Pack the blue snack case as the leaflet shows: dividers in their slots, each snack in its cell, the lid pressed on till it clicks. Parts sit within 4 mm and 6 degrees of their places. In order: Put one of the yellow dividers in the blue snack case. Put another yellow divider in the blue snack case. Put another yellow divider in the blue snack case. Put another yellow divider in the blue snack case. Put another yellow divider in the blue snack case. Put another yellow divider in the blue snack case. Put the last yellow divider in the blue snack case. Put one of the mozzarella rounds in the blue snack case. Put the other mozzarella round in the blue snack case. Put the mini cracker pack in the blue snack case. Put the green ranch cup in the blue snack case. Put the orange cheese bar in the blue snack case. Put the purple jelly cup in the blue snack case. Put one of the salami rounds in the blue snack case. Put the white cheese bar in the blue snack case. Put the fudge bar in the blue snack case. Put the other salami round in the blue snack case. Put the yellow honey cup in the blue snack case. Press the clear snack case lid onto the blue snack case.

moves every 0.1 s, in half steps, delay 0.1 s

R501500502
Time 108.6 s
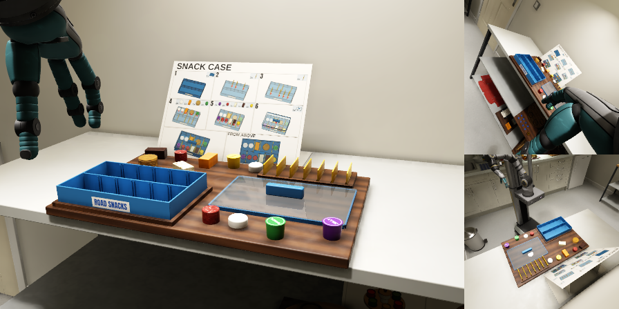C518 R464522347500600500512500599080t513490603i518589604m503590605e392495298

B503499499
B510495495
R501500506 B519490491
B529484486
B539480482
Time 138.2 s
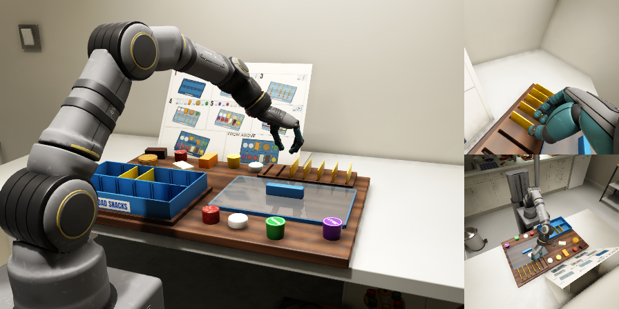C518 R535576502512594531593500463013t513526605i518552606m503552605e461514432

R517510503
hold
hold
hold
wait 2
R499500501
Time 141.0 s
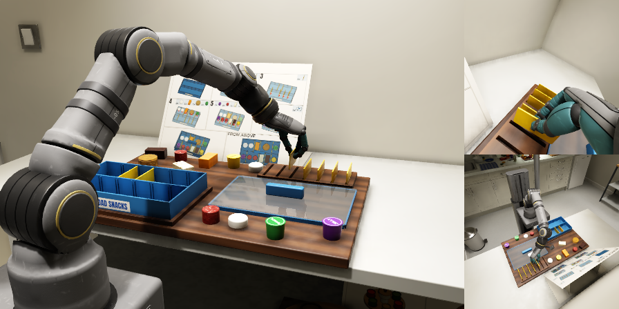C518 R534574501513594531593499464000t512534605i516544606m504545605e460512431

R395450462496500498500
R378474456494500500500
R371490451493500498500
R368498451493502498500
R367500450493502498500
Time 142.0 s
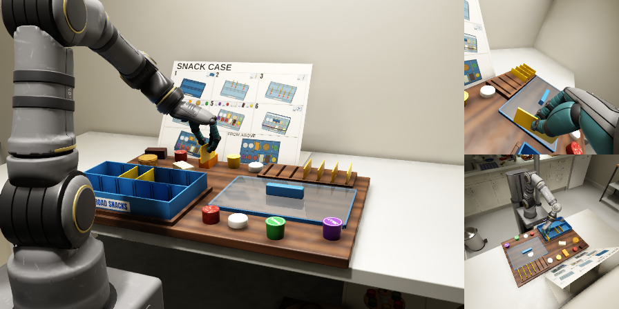C518 R482568482516596525593493464000t512534605i516544606m504545605e440496406

R420526468
R452524482496500501500
hold
hold
R500500500
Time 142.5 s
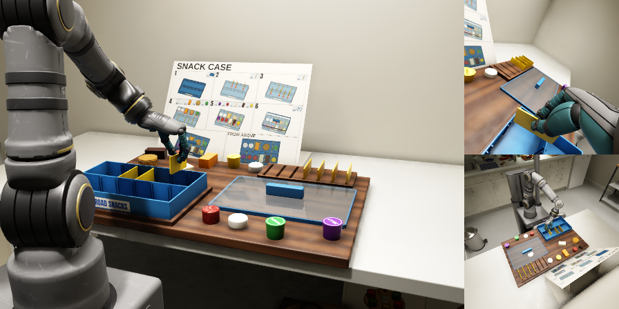C518 R471571478516596523593493464000t512534605i516544606m504545605e438496403

hold
hold
R500504500504506499500
R499508501509510497500
R499512501509508497500
R500512503
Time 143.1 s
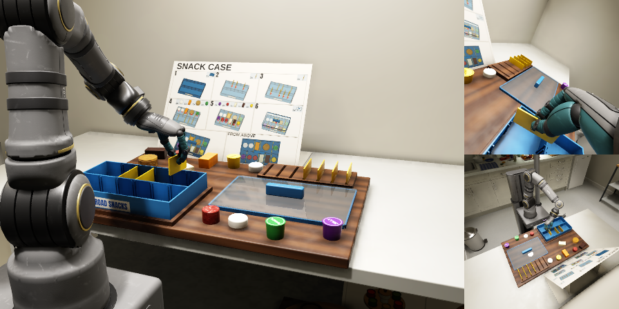C518 R471572478518595525592493461000t512534605i516544606m504545605e438496404

R501512501
R501512501
R501510501
R501510501
R501510501
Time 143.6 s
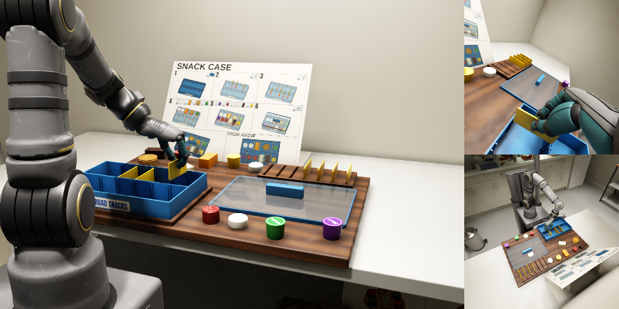C518 R471574479518595526592493460000t512534605i516544606m504545605e438496405

R501510501
R503510500503500500500
R501512499504500499500
hold
hold
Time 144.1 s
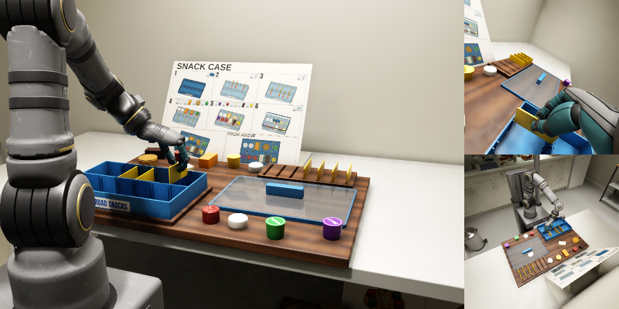C518 R471577479519594527591494460000t512534605i516544606m504545605e438496406

hold
R501500501
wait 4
R503500500
hold
hold
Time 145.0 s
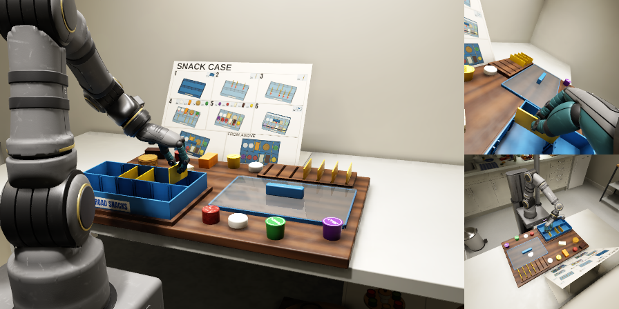C518 R471577479519594528591494460000t512534605i516544606m504545605e438496406

R501508499507500499500
R502518496513498499500
R502528496513498499500
R502530496510498499500
R500530497
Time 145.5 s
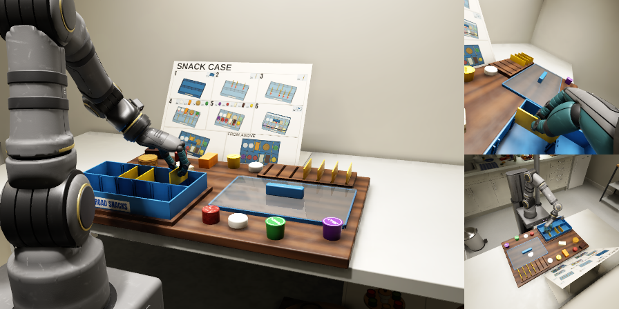C518 R471580478519592533592495461000t512534605i516544606m504545605e438496406

R500526500
R500520500
R501514501
hold
hold
